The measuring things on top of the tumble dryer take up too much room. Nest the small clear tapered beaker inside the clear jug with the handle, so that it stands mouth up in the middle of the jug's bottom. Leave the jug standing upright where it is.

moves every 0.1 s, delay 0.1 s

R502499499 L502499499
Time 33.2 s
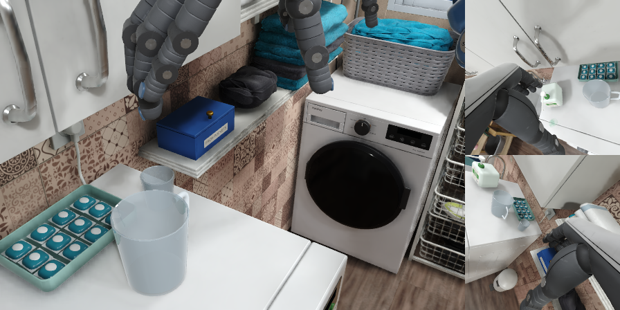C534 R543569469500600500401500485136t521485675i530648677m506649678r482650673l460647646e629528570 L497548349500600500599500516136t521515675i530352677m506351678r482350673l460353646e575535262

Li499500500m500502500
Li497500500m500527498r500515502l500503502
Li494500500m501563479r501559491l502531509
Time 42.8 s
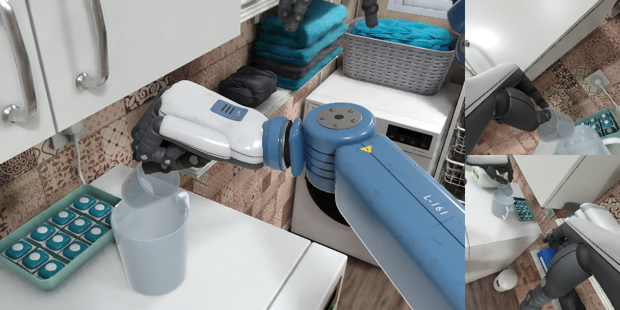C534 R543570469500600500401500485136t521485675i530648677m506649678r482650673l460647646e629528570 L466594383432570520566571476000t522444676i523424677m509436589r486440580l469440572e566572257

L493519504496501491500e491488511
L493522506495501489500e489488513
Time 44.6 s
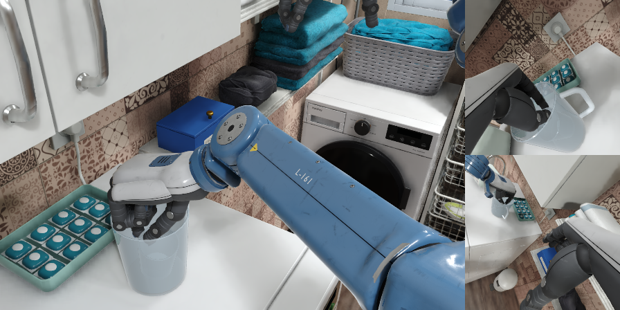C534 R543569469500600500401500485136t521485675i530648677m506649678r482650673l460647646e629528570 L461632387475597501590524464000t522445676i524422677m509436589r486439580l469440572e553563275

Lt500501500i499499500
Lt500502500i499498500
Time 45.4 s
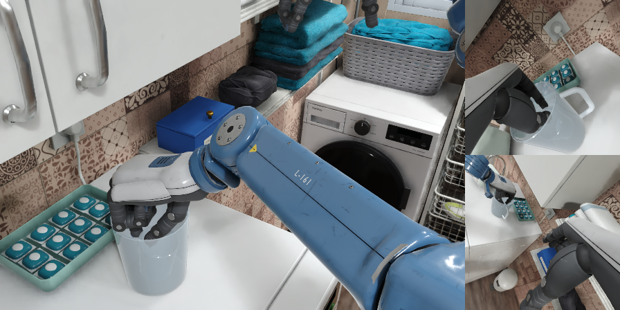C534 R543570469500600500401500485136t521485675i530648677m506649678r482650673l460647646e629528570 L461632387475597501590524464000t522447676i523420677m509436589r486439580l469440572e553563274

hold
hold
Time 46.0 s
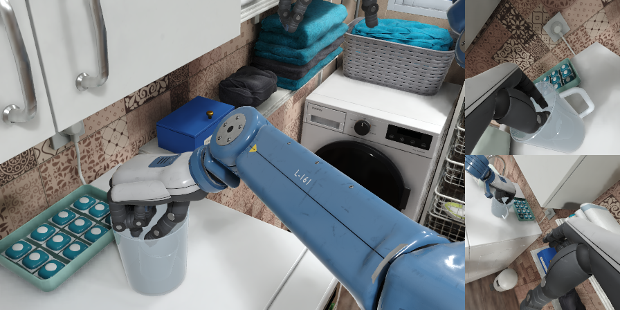C534 R543570469500600500401500485136t521485675i530648677m506649678r482650673l460647646e629528570 L461632387475597501590524464000t522447676i523420677m509436589r486439580l469440572e553563274

L501497499
L501494500
L501490500m500500501r500500501l500500501
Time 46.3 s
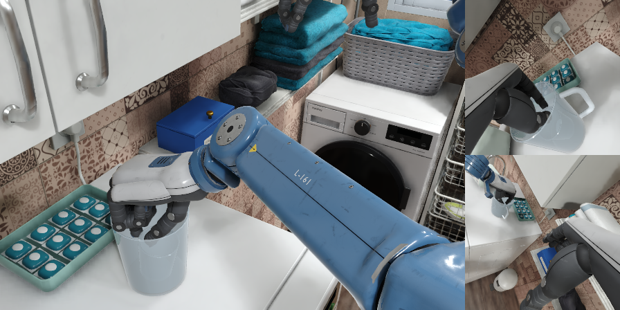C534 R543570469500600500401500485136t521485675i530648677m506649678r482650673l460647646e629528570 L460632387475597501590524464000t521447676i523420677m509436589r486439580l469440572e553562275

L501486499
L502479498500500501500t500502500m500500503r500501502l500501502
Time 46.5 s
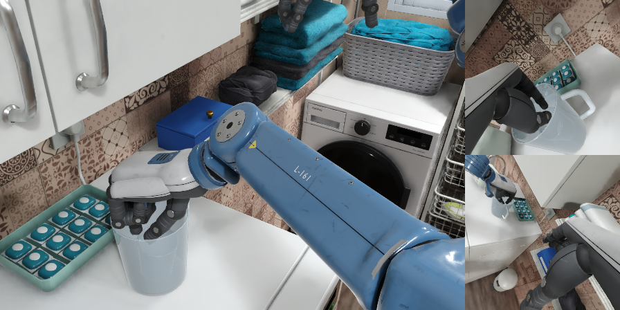C534 R543570469500600500401500485136t521485675i530648677m506649678r482650673l460647646e629528570 L460630387475597501590524464000t522447676i523420677m509436589r486439580l468440573e553561275

L505472498501500502500t500504500i499497500m500499506r500503505l501503506e505486498
L510466496502500504500t500507501i499493501m500501507r500504506l501502504e509485493
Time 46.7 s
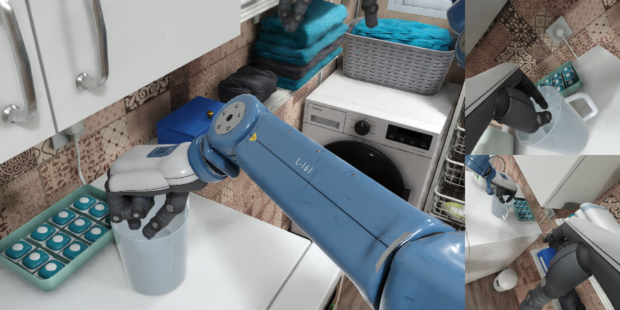C534 R543570469500600500401500485136t521485675i530648677m506649678r482650673l460647646e629528570 L460625387474597501590525464000t521448676i523419677m509436591r486440582l468441574e554558274

L517463493502500506500t500510501i499490501m499502510r500502509l502504505e513488487
L526462490503500508500t500511500i499489500m500503506l501502504e518492480
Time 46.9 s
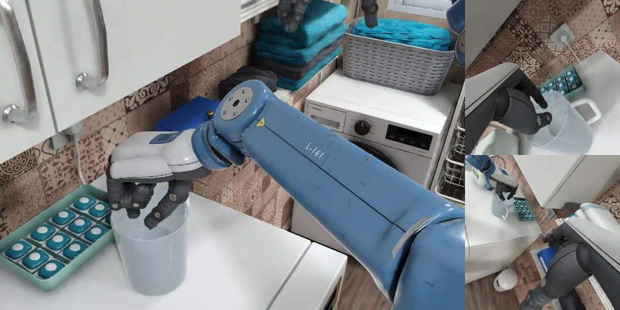C534 R543570469500600500401500485136t521485675i530648677m506649678r482650673l460647646e629528570 L462618386471596503589528465006t521452676i522414678m509437597r486443586l469443578e557555271

L534465486503500508500t500512500i499489500m500502506r500499505l501502504e523494475
L540468484503500507500t500511500i499489500m500500503r500500503e526493474
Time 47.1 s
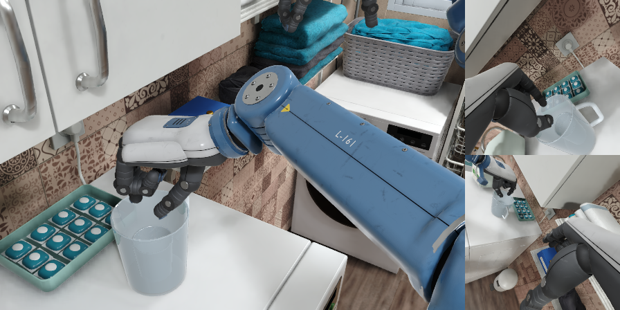C534 R543570469500600500401500485136t521485675i530648677m506649678r482650673l460647646e629528570 L468610384465593505587535465015t521459677i522408678m509438602r486443591l470445581e562554265

L543473483502500504500t500510500i500490500m499499503l500500502
L541479484501500503500l500499502
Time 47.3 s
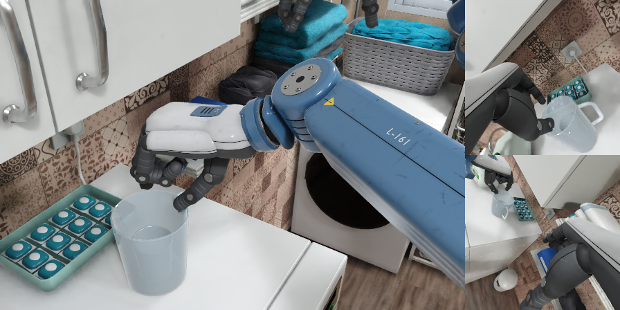C534 R543569468500600500401500485136t521485675i530648677m506649678r482650673l460647646e629528570 L476604381460591507585540466026t521467677i522400678m509439604r486443593l470446582e568553259

L537484486i500497500m500500501
L531490488500500500500
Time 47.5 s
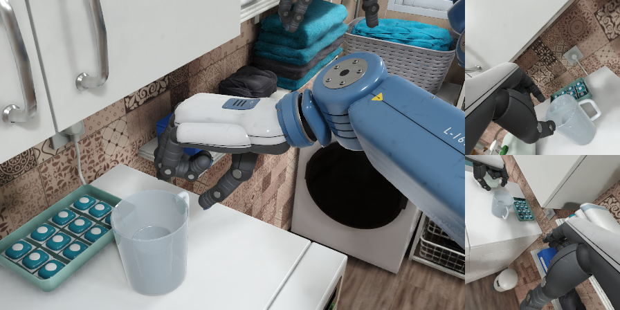C534 R543569468500600500401500485136t521485675i530648677m506649678r482650673l460647646e629528570 L484600378457590507584543467032t521471676i522396678m509438605r486443594l470445584e573552255

L523494491
L513498495e508495494
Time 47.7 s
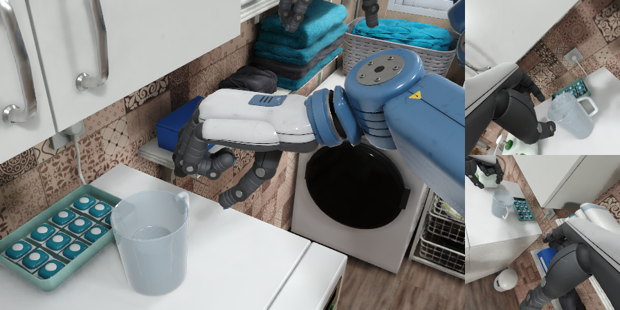C534 R543570469500600500401500485136t521485675i530648677m506649678r482650673l460647646e629528570 L490598375457590508584543467033t521471676i522396678m509438605r486443594l470445584e576552252

L505499498e502496499
hold
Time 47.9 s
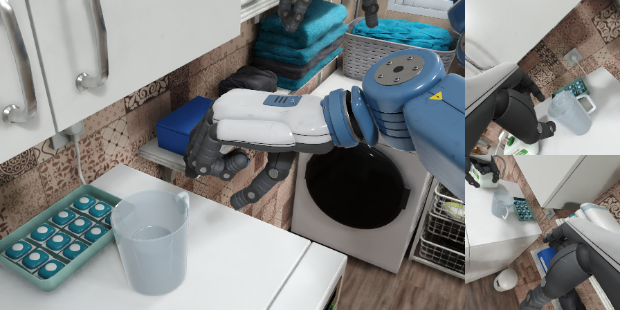C534 R543569468500600500401500485136t521485675i530648677m506649678r482650673l460647646e629528570 L491597375457590508584543467033t521471676i522396678m509438605r486443594l470445584e577551252

hold
L502499499
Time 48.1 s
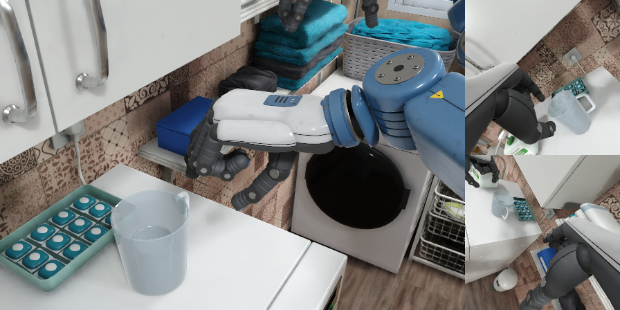C534 R543570469500600500401500485136t521485675i530648677m506649678r482650673l460647646e629528570 L491598375458590507584542467033t521471676i522396678m509438605r486443594l470445584e577551252

hold
hold
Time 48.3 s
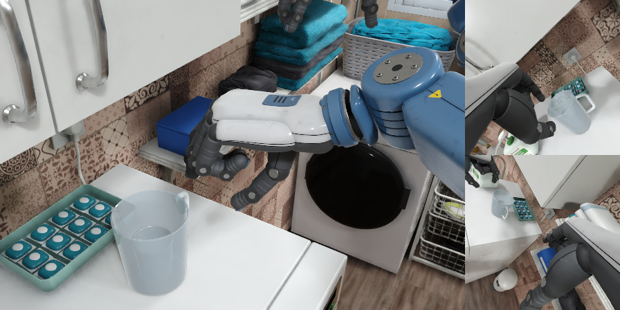C534 R543570469500600500401500485136t521485675i530648677m506649678r482650673l460647646e629528570 L491598375458590507584542467033t521471676i522396678m509438605r486443594l470445584e577551252

L503499499
hold
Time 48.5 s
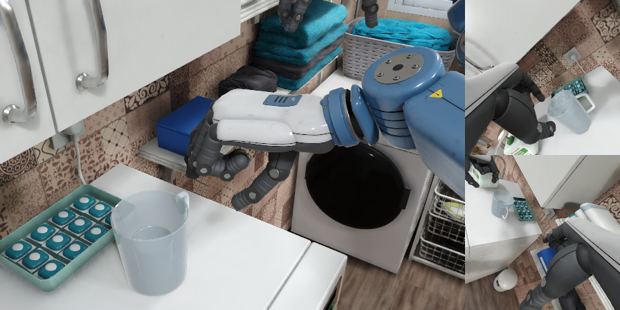C534 R543570469500600500401500485136t521485675i530648677m506649678r482650673l460647646e629528570 L492598375458590507584542467033t521471676i522396678m509438605r486443594l470445584e577551252

hold
hold
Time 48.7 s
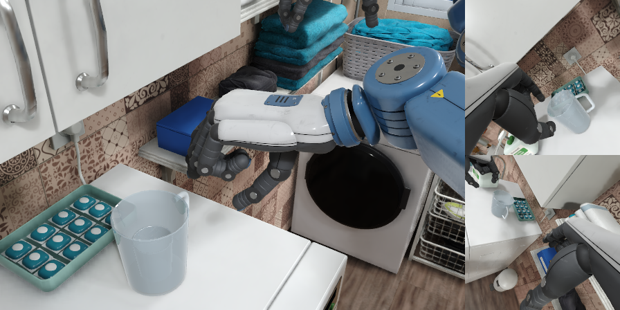C534 R543570469500600500401500485136t521485675i530648677m506649678r482650673l460647646e629528570 L492598375458590507584542467033t521471676i522396678m509438605r486443594l470445584e577551252

hold
hold
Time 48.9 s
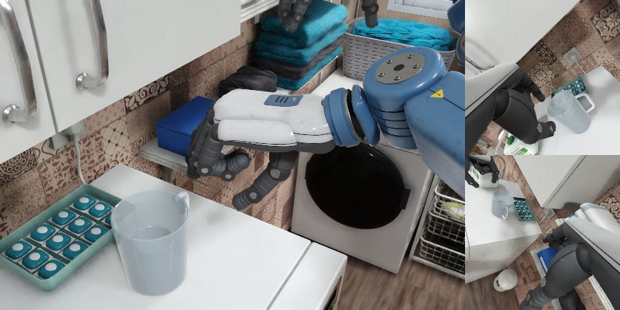C534 R543570469500600500401500485136t521485675i530648677m506649678r482650673l460647646e629528570 L492598375458590507584542467033t521471676i522396678m509438605r486443594l470445584e577551252

hold
hold
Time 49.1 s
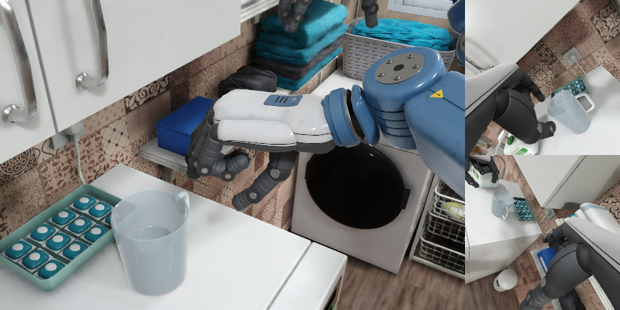C534 R543570469500600500401500485136t521485675i530648677m506649678r482650673l460647646e629528570 L492598375458590507584542467033t521471676i522396678m509438605r486443594l470445584e577551252

hold
hold
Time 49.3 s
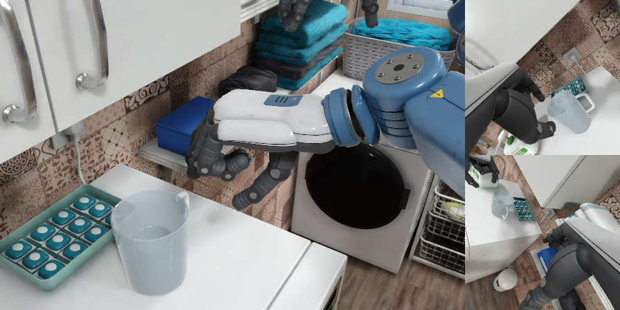C534 R543570469500600500401500485136t521485675i530648677m506649678r482650673l460647646e629528570 L492598375458590507584542467033t521471676i522396678m509438605r486443594l470445584e577551252

done
